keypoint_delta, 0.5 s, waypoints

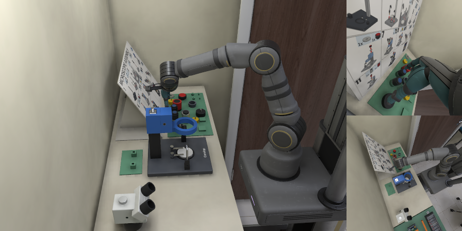R -39 646 1026, 1 100 -1, -7 1 100, 57, tips 13 -9 104, 13 84 105, 5 37 63. Base. Camera 1597, -1 57 82, 100 2 0

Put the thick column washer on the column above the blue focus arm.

R504523601504500528493500473t501520492i501482487m500500500
